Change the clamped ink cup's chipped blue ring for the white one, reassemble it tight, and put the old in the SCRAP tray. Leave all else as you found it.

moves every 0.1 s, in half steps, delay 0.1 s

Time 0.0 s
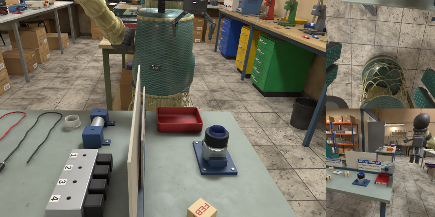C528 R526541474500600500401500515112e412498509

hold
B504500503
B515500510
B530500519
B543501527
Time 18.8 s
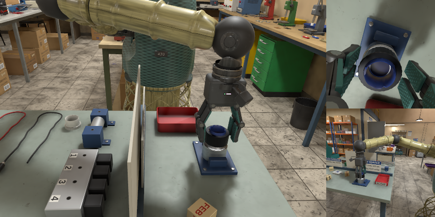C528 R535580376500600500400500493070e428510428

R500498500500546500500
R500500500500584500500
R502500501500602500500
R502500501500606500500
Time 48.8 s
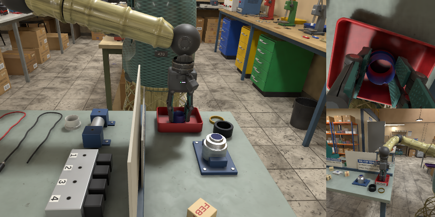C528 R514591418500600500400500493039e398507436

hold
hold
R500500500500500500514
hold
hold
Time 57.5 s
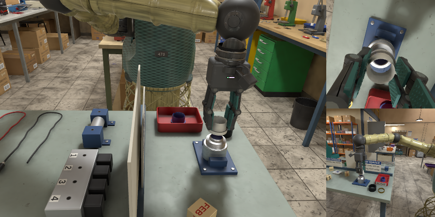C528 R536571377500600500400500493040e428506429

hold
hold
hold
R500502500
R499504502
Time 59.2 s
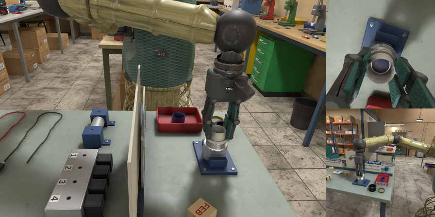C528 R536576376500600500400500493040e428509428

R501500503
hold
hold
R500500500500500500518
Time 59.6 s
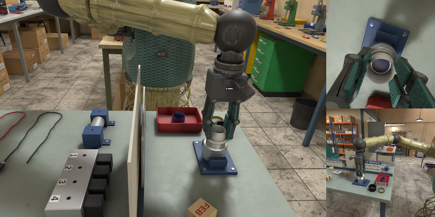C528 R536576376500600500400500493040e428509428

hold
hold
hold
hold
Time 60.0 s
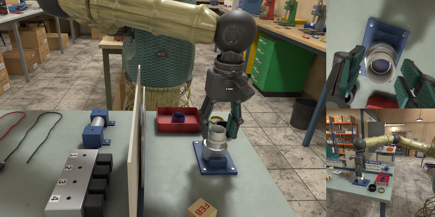C528 R536577376500600500400500493058e428509428

hold
R502490501
R502480501
R500468500
R499462502500500500506
R505464517
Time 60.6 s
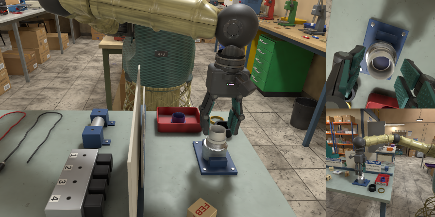C528 R536572376500600500400500493058e428506429

R510474538
R515486563
R520496584
R523502594
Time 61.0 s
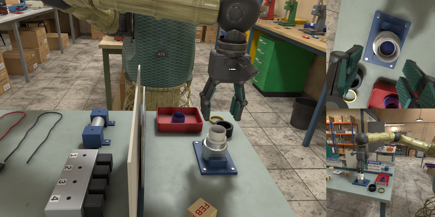C528 R538567386500600499400500493064e426502431

R524502598502500501500
R522502597
R522506597
R522520593
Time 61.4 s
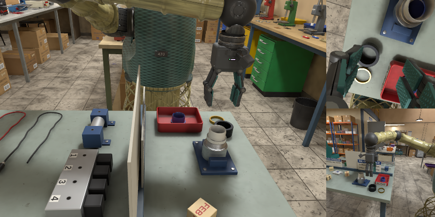C528 R543568405500600499400500493064e426499432

R520536584
R516560561
R511574540
R506566519
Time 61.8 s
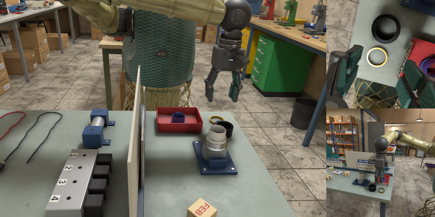C528 R547575422500600499400500493064e429499431

R502546507
R499524502
hold
hold
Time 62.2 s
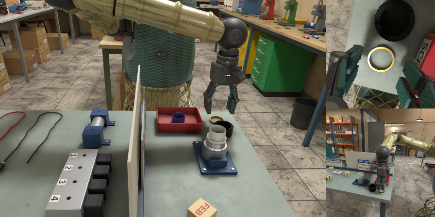C528 R547586425500600500400500493064e430504430

hold
R500514500500498500500
R500528500
R500532500
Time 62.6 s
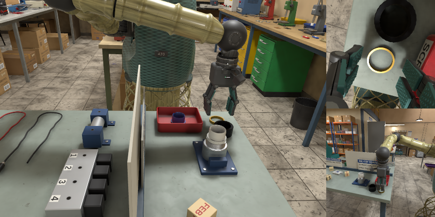C528 R547588425500600500400500492064e430504430

R500524500
R500520500
R500516500
R500512500
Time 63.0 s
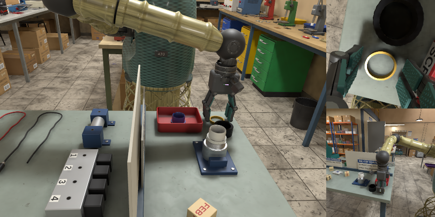C528 R547593424500600500400500492064e431507429

R500506500
hold
R500500500500500500475
hold
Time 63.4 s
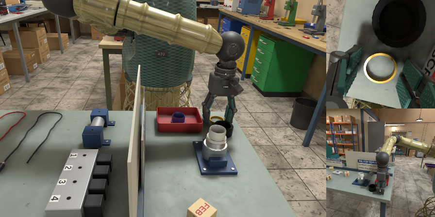C528 R547595424500600500400500492058e431508428

hold
hold
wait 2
R501492503
R501480503
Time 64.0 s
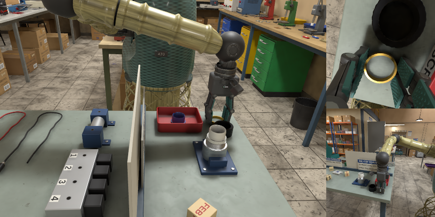C528 R547595424500600500400500493047e431508428

R500454500
R499428497
R499410491
R495408479
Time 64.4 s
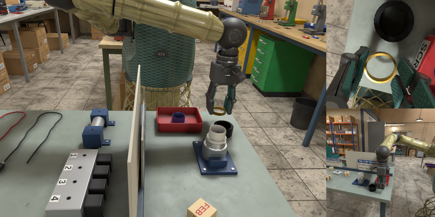C528 R547580424500600500400500492047e429501431

R489422454
R484444433
R480470414
R479488405
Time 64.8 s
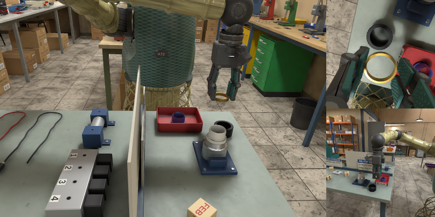C528 R544568413500600501400500492047e427497432

R476498402
R477500400
R476500402
R477502406
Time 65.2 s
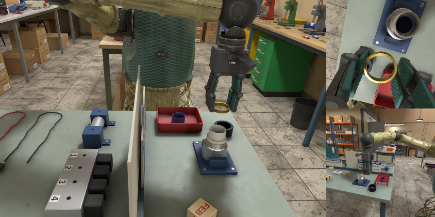C528 R539567389500600501400500492047e427502431

R482510421
R488516440
R495514468
R499508491
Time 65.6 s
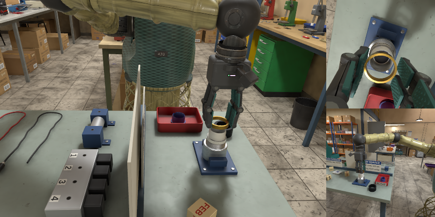C528 R535570376500600501400500493047e428505429

hold
hold
hold
R500502500
R502504501
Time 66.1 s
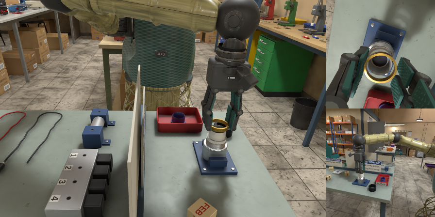C528 R535570376500600500400500492047e428505429

R504506501
hold
R499504502
R499504502
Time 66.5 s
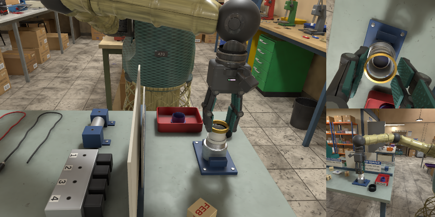C528 R536571376500600500400500492047e429506429

R500504500
R500504500
R500504500
R500506500
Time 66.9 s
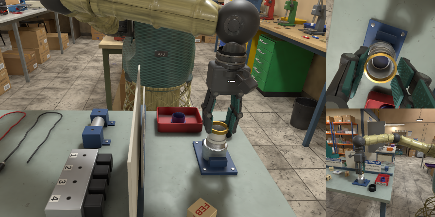C528 R536572376500600500400500492047e428506429

R502510501
R501512503
R499510502
R500510500
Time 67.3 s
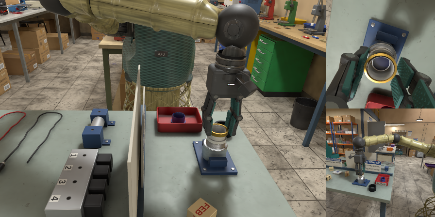C528 R536574376500600500400500492047e429507429

R500510500
R500510500
R500508500
R500508500
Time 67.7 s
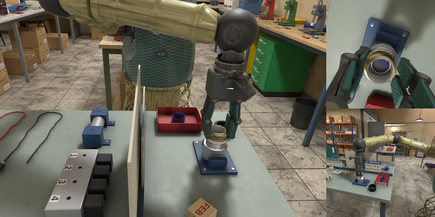C528 R536576376500600500400500492047e428508429

R500506500
R502506501
R500500500
hold
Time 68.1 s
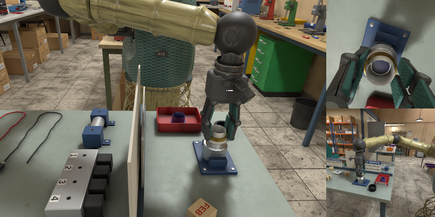C528 R536577376500600500400500492047e428509428

hold
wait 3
R502500501500500500515
hold
hold
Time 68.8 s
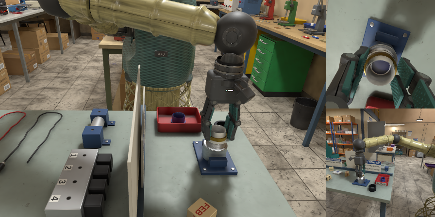C528 R536577376500600500400500492060e428509428

hold
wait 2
R500490500
R500480500
R500468500
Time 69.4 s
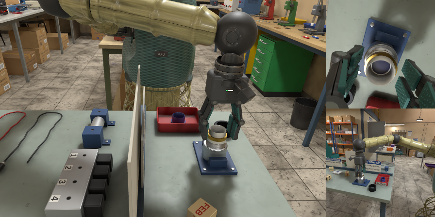C528 R536576376500600500400500492062e428508429

R501462503500502500514
R507462515
R513468535
R525482560
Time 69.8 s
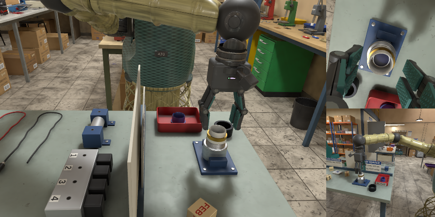C528 R536569377500600500400500493073e429505430

R534498583
R540510595
R538518595
R532540582
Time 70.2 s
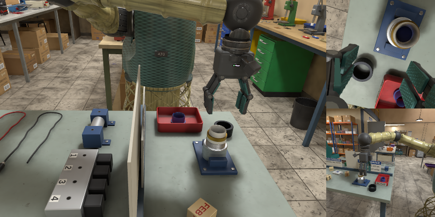C528 R543568393500600500400500493076e429501431

R525562560
R515564535
R505548515501500498500
R501526504
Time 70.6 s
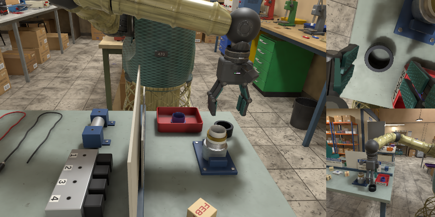C528 R548579407500600500400500493076e432503430

hold
hold
R502500501
hold
hold
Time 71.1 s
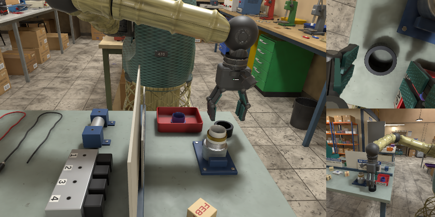C528 R549582407501600500400501493076e432505429

R500516500
R500532500
R500540500
R502538501
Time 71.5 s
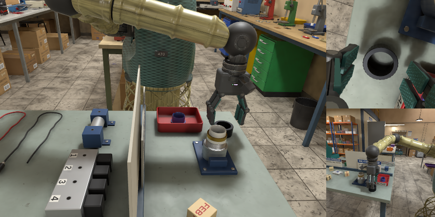C528 R548588407500600500400500493076e432508428

R501532503
R499524502
R500514500
R500508500
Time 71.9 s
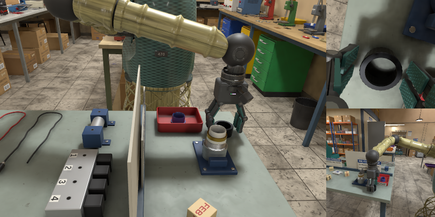C528 R549594407500600500400500493076e433511428

hold
hold
R500500500500500500471
hold
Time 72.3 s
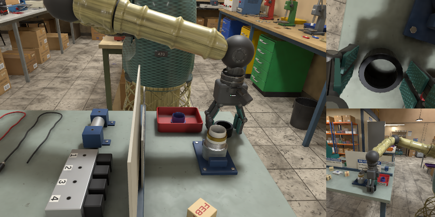C528 R548594407500600500400500493075e433511428

hold
hold
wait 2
R500492500
R500480500
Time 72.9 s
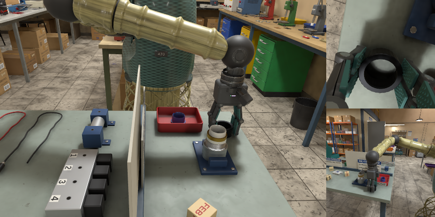C528 R548594407500600500400500493056e433511428

R501454503
R500430500
R498414495
R495410485
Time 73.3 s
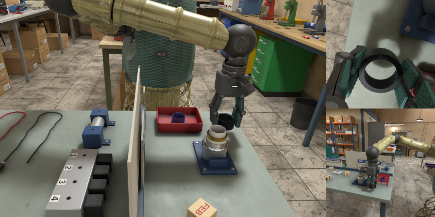C528 R548585407501600500400500493056e432506429

R485420465
R477438445
R470462425
R465482415
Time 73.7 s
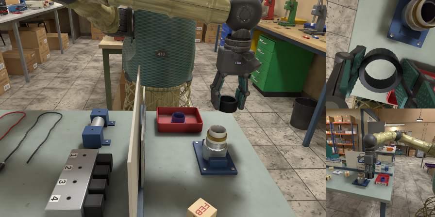C528 R546568400501600500400501493056e430500431

R464494412
R466502417499500502500
R474512437
R483522458
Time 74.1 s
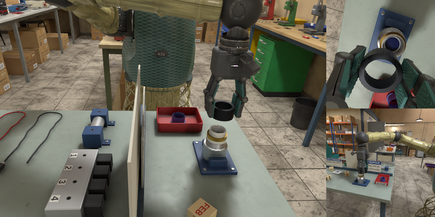C528 R538566382500600501400500493056e428502430

R493526478
R498524493
R502518501
R501512503
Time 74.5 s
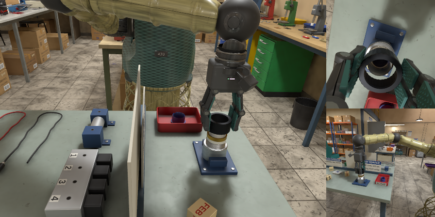C528 R535571376500600501400500493056e429506429

hold
hold
hold
hold
hold
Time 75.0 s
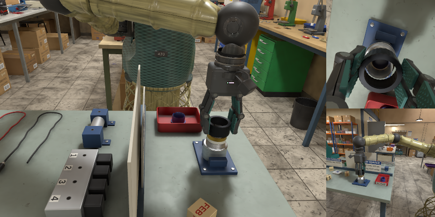C528 R536573376500600500400500493056e428506429

R500502500
R501504503
R501506503
hold
R500504500
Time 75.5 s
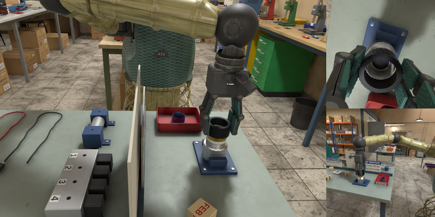C528 R536574376500600500400500493056e428507429

R500504500
R500504500
R502504501
R502506501
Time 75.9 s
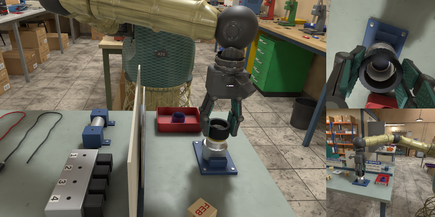C528 R536575376500600500400500493056e428507429

R502510501
R499510502
R499508502
R500504500
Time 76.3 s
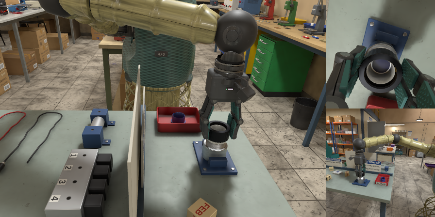C528 R536577376500600500400500493056e428508429

R502504501
R502504501
R500504500
R500504500
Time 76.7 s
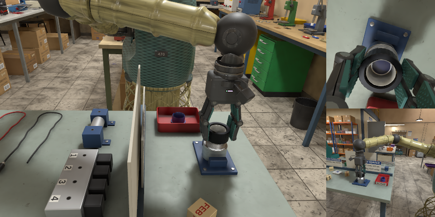C528 R536578376500600500400500493056e428509428

R500506500
R500506500
R500506500
R500506500
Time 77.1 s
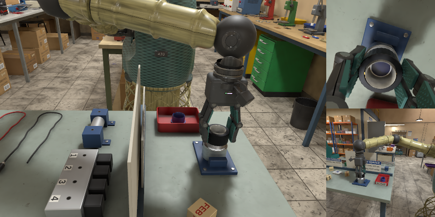C528 R536579376500600500400500493056e428509428

R500500500
hold
hold
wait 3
R502500501500542500504
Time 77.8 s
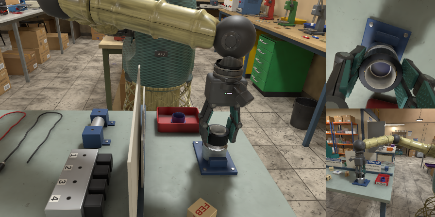C528 R536579376500600500400500493056e428509428

R502502501498584499500
R502502501498602499500
R502502501498606499500
R502502501498606499500
